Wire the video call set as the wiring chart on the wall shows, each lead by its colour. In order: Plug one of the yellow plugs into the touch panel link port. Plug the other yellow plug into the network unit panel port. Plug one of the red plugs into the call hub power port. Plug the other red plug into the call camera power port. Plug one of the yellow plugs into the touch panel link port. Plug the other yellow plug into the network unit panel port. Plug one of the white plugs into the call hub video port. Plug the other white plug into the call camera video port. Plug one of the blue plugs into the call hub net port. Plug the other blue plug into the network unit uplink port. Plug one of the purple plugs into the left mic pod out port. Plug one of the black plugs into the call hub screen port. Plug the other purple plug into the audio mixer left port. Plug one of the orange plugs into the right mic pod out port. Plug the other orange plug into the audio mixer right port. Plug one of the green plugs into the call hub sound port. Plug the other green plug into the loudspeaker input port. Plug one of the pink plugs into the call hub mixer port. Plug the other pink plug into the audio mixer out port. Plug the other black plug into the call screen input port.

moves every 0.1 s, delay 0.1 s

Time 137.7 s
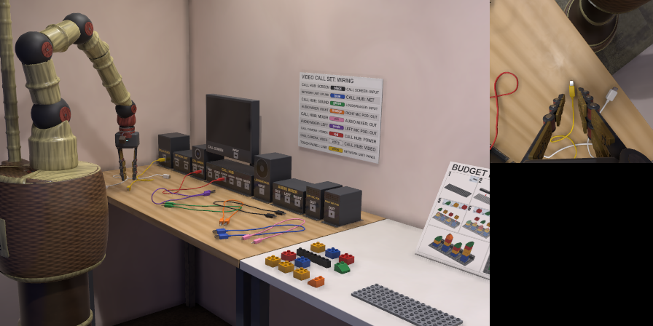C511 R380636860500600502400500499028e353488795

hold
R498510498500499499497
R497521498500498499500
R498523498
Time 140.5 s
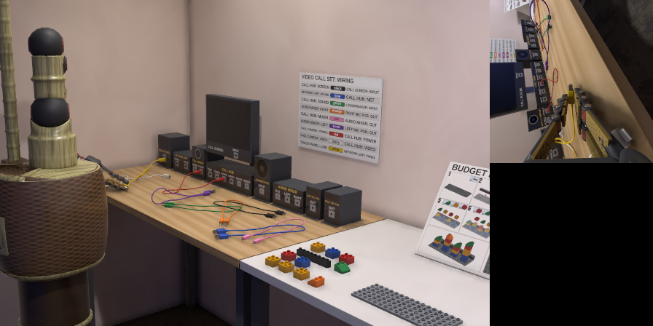C511 R375645859590543504457590498013e324519813

Re493492526
Re494494522
Re495496519
hold
R504497498500500497500
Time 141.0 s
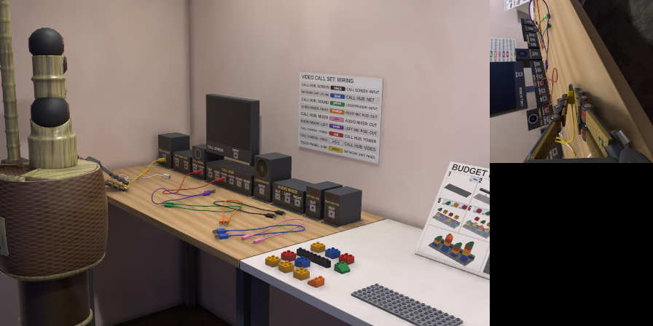C511 R375645859590544505456590498013e323519815

R511496499500501493500
R515497499500500490500
R515498499501500490500
R511499498501500493500
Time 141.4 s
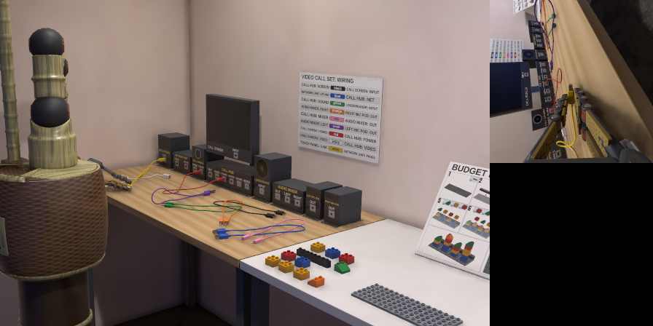C511 R378645859593536504464593498013e324523818

Re494499531
R501498498500499499500
hold
Re494496523
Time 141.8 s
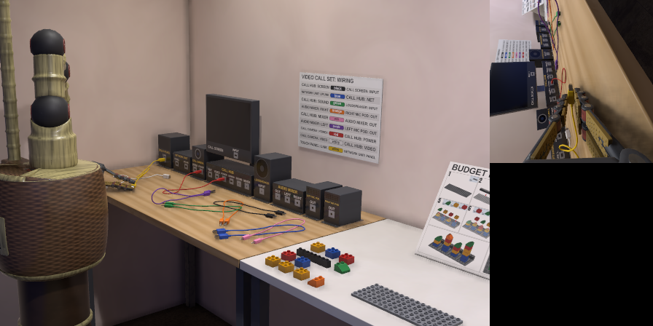C511 R381645859595530505470596499013e324526821

Re494496523
Re495497520
hold
hold
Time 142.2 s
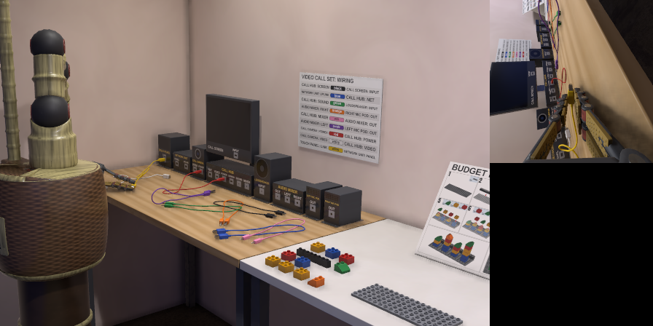C511 R381645859595529505471596499013e323526822

R500498499500500500510
R500498499500500500505e496498517
Re496498517
Re496498517
Re496498517
Re496498517
Re496498517
Re496498517
